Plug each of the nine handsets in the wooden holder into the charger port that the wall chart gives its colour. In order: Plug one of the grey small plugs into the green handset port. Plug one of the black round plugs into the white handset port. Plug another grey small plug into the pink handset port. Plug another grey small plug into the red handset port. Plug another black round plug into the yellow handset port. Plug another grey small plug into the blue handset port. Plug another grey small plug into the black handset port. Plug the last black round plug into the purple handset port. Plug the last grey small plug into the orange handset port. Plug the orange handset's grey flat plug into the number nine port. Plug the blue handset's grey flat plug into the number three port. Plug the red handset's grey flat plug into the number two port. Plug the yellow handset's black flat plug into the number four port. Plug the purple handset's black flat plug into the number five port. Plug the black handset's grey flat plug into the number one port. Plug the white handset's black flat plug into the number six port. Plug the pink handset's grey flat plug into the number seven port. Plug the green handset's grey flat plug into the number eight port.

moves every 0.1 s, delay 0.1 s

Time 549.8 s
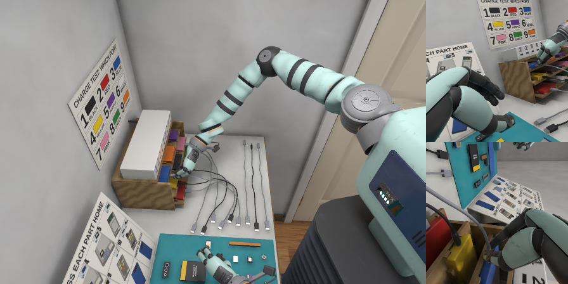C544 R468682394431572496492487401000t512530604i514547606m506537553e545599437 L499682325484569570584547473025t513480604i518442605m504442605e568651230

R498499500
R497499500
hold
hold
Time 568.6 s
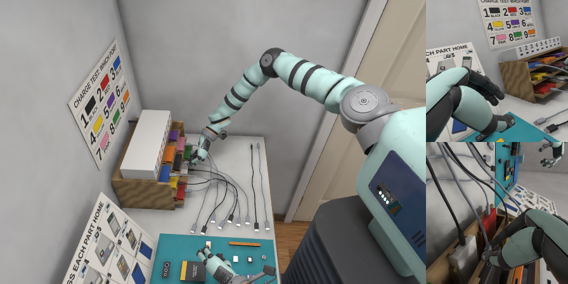C544 R477694419429571499500499400002t513529605i513549606m506537556e548602440 L499682325484569570584547473025t513480604i518442605m504442605e568651230

R497498499
R498498499
R499498499
R499498499
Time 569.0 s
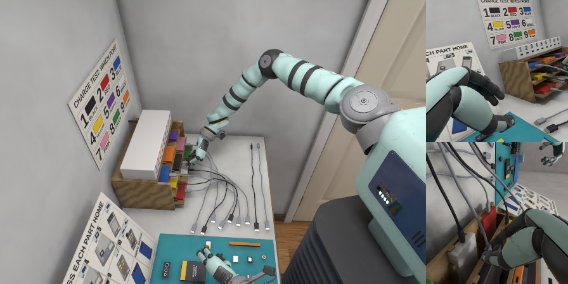C544 R476694419429571499500499400002t513529605i513549606m506537556e548602439 L499682325484569570584547473025t513480604i518442605m504442605e568651230

R499498499
R499498499
Rt500507498
Rt500508497i501493498
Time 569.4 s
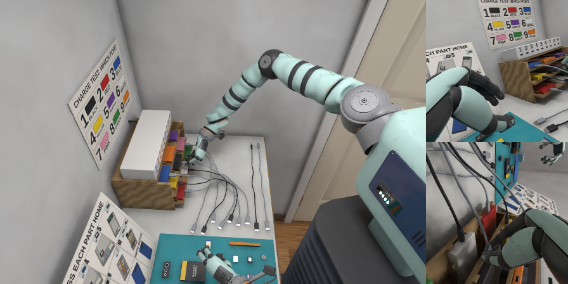C544 R476694419429571499500499400002t514529605i513549606m506537556e547602439 L499682326484569570584547473025t513480604i518442605m504442605e568651230

Rt500509497
R500498499t500509497i502491497m500500499
Rt500517494i503483493
Rt502526488i505473487
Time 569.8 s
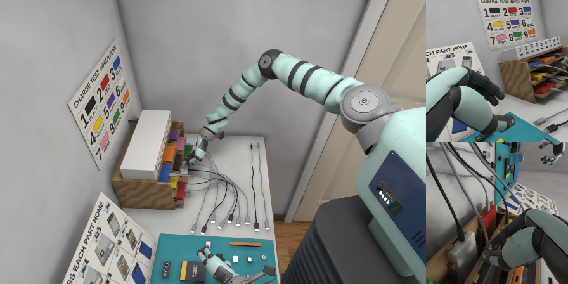C544 R476694419429571499500499400001t514530604i514549606m506537556e547602439 L499682325484569570584547473025t513480604i518442605m504442605e568651230

R500497499t503531484i506469483m500500499
Rm500500498
Ri506469482
Rt503531484
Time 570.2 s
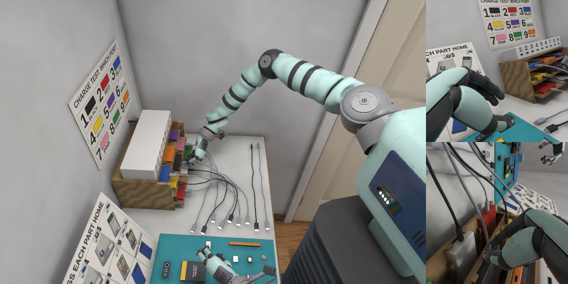C544 R475694419429571499500499400000t513531604i514548606m506537554e547602439 L499682326484569570584547473025t513480604i518442605m504442605e568651230

Rm500500499
hold
hold
R499498500500499500500
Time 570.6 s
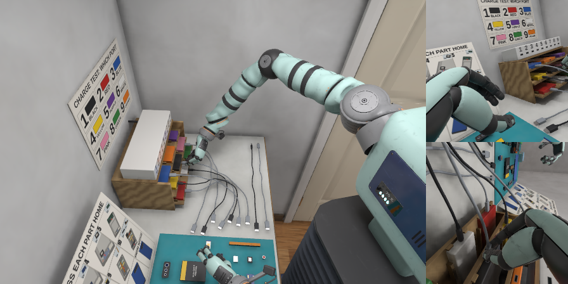C544 R475694419429571499500499400000t513531604i514548606m506538553e547602439 L499682326484569570584547473025t513480604i518442605m504442605e568651230

R498499500501498500500
R497499500501497500500
R497498500501497500500
R496498500501497501500
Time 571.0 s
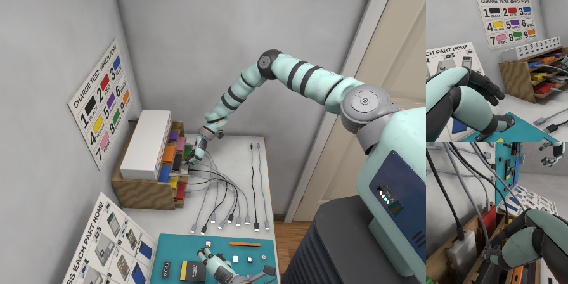C544 R475694419429571497503500400000t513531604i514548606m506538553e545602437 L499682325484569570584547473025t513480604i518442605m504442605e568651230

R496499500501497500500
hold
R496498499
R496499499500500501500
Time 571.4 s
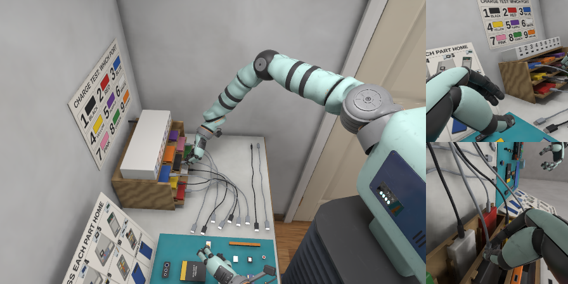C544 R475693419430571496507501400000t514531604i514548606m506538553e542601435 L499682325484569570584547473025t513480604i518442605m504442605e568651230

R495499500
hold
R496499499
hold
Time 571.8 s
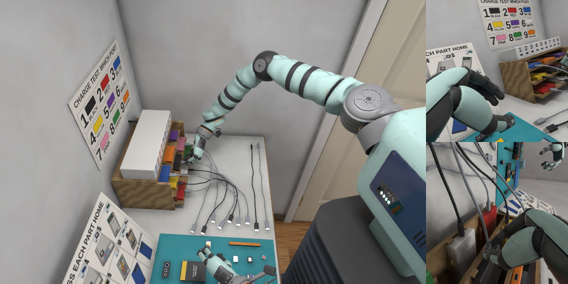C544 R474694419429571495507501400000t514531604i514548606m506538553e542602435 L499682326484569570584547473025t513480604i518442605m504442605e568651230

R496498499
hold
hold
R496499500
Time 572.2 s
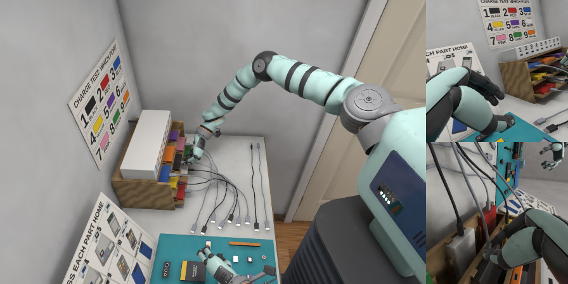C544 R474693419429571495507501400000t515531604i514548606m506538553e541601434 L499682325484569570584547473025t513480604i518442605m504442605e568651230

hold
hold
hold
R498499499500502500500t500524489i504474487e492497492
